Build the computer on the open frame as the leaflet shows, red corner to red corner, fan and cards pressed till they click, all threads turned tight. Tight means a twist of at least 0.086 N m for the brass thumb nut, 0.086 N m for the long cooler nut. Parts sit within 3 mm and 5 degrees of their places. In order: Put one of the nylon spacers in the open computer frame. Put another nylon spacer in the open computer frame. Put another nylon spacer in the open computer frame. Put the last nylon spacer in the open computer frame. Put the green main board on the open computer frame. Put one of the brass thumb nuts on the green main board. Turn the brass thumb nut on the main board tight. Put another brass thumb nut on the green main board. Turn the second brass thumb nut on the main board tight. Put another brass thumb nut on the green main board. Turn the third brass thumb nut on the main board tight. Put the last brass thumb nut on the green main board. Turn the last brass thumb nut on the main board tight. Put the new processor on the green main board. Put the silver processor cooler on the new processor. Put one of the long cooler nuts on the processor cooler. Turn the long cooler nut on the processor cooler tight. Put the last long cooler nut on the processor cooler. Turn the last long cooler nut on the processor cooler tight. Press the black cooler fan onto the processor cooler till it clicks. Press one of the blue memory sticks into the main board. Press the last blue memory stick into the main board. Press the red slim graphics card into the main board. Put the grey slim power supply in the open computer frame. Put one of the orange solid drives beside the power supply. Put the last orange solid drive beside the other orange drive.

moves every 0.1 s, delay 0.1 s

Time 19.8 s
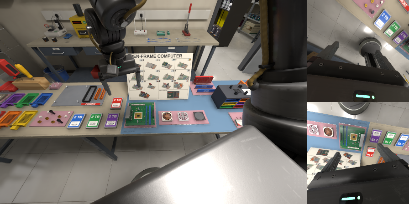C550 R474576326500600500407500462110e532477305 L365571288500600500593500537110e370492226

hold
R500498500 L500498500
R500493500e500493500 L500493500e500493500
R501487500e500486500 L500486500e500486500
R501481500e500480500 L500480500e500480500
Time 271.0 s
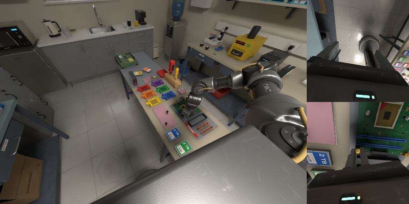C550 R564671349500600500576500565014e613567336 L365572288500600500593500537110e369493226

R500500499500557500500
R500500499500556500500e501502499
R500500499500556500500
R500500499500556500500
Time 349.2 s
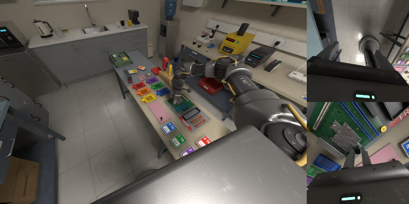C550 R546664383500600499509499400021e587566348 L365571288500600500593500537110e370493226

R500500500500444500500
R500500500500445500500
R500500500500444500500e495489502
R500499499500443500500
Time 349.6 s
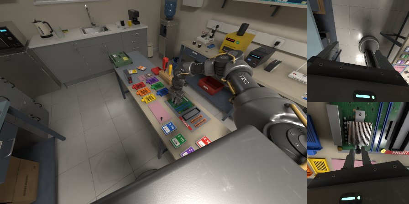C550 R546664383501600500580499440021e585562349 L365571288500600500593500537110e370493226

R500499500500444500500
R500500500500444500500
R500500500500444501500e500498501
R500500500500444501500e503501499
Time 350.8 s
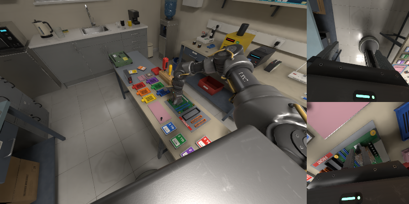C550 R546664383500600500473500596021e583557350 L365572288500600500593500537110e369493226

R499499500500489500500
R499499500500531500500
R500499500500553500500
R500499500500557501500
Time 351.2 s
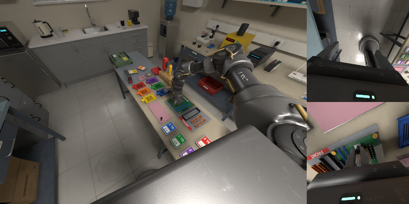C550 R546664383500600500475500597015e583557350 L365572288500600500593500537110e369493226

R500499500501556500494
R500499500500556500500
R500499500500556500500
R500499500500557500500
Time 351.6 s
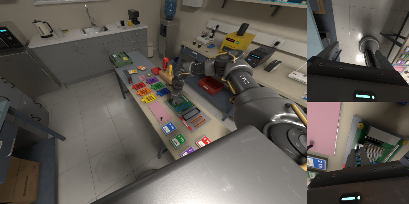C550 R546664383500600500555500584014e585562349 L365572288500600500593500537110e369493226

R500499500500556500500
R500499500501556500500
R500499500501557500500e503507499
R500499500500556500500
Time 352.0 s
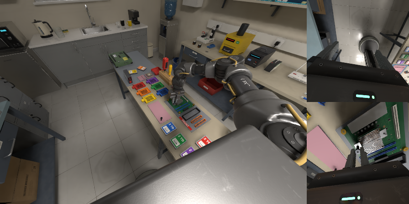C550 R546664382500600500599500515014e587566348 L365572288500600500593500537110e369493226

R500499500500556500500
R500499500500553500500
R500499500500541500500
R500499500500527500500
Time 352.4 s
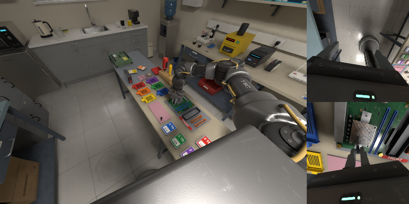C550 R546663382500600500580500440014e588569347 L365571288500600500593500537110e370492226

R500499500500520500500
R500499500500518500500
R500499500500518500500
R500499500500521500500
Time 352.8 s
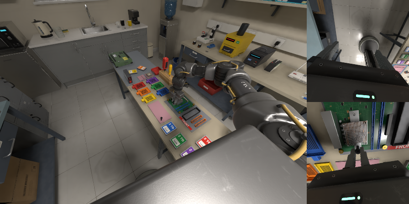C550 R546663383500600500558500419014e589571347 L365571288500600500593500537110e370492226

R500499500500534500500e500502500
R500499500500548500500e499498501
R500499500500554500500
R500499500500555500500e500499500
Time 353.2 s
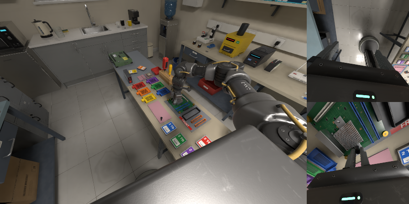C550 R546663383500600500505500400014e589572346 L365571288500600500593500537110e370492226

R500499500500556500500e499499501
R500499500500554500500
R500500500500498500500
hold
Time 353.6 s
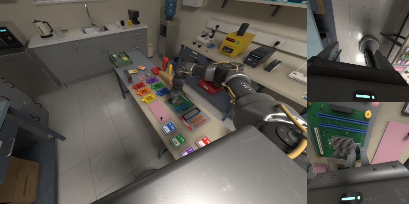C550 R546663383500600500438500421015e589573346 L365571288500600500593500537110e370492226

hold
hold
hold
R500500500500522500500
R501500500500541500500e501497500
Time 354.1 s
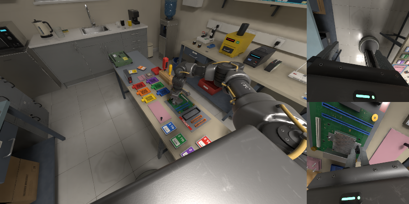C550 R546663383500600500457500410014e589572346 L365571288500600500593500537110e370492226

R501500499500532500500
hold
R500500500
hold
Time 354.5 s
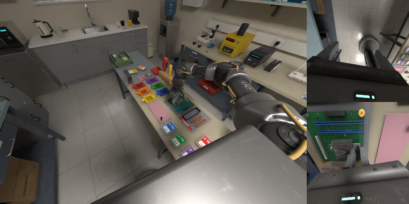C550 R546663383500600500426500433015e589572346 L365571288500600500593500537110e370492226

R500500500500501500510
R500500500500501500506
hold
hold
R499497499
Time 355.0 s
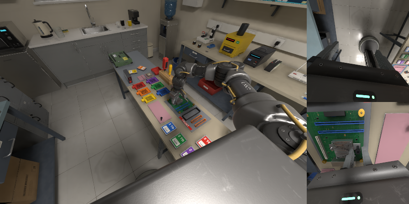C550 R546663383500600500425500434021e589572346 L365571288500600500593500537110e370492226

R498486498500498500500e501487502
R496475495500494500507e503475503
R492476489500487500500e502475503
R486483481500480500500e497479504
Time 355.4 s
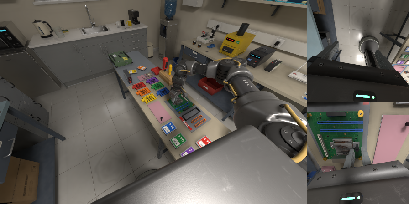C550 R545658382500600500428500431026e589566347 L365571288500600500593500537110e370492226

R479491472500472499500e492486504
R474497466500465500500e490493504
R471501462499460500500
R469502460499458500500
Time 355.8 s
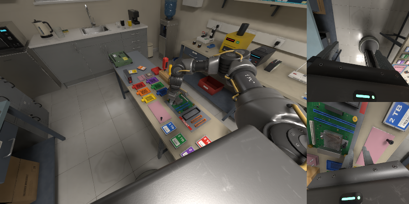C550 R537653371500600501460501408028e588560348 L365571288500600500593500537110e370492226

R470506461500459500500
R473510464500462500500
R478514471499469500500
R483515477499476500500
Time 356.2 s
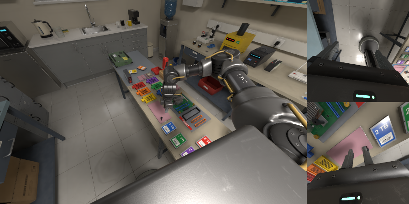C550 R524656355500600501520501402028e579561351 L365571288500600500593500537110e370492226

R489513485500485500500e487507501
R494509492500492500500e491502501
R498504497500497500500
R499501499500499501500
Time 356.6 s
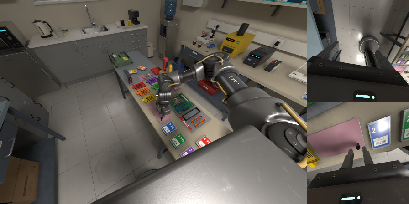C550 R519661348501600500544500410028e572565351 L365571288500600500593500537110e370492226

hold
hold
hold
hold
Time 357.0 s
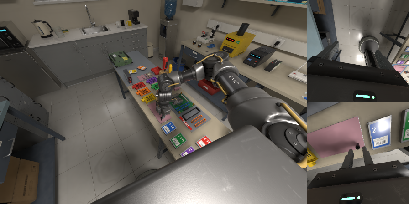C550 R519661347500600500545500411028e572565351 L365571288500600500593500537110e370492226

hold
R500501500
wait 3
R500500500500498500500
R500501500500496500500
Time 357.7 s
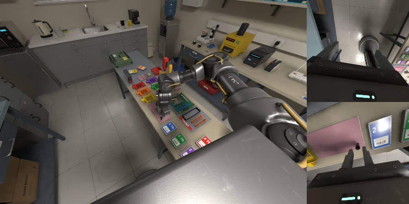C550 R519662347500600500545500411028e572565351 L365571288500600500593500537110e370492226

R500503500500493500500
R501505500500491500500
R501508500500489500500
R500510500500488500500
